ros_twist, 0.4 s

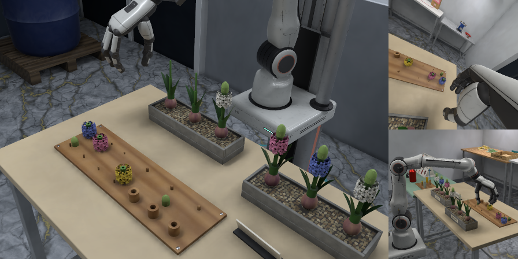R 601 -134 213, -2 0 -100, 97 -24 -2, 56, tips 21 28 177, 30 105 178, 5 106 178, -18 106 172, -40 109 155. Base. Camera 1207 817 764, -55 -60 -58, -75 66 3

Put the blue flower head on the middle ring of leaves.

twist: {linear: {x: 0.178, y: -0.040, z: -0.136}, angular: {x: 0.00, y: 0.00, z: -0.27}}
gripper: {position: 0.056}
thumb: {thumb_x: 0.000, thumb_y: 0.000, thumb_z: 0.000}
index: {index_x: 0.000, index_y: 0.000, index_z: 0.000}
middle: {middle_x: 0.000, middle_y: 0.000, middle_z: 0.000}
ring: {ring_x: 0.000, ring_y: 0.000, ring_z: 0.000}
little: {little_x: 0.000, little_y: 0.000, little_z: 0.000}
cmd_vel: {linear: {x: 0.000, y: 0.000}, angular: {z: 0.000}}
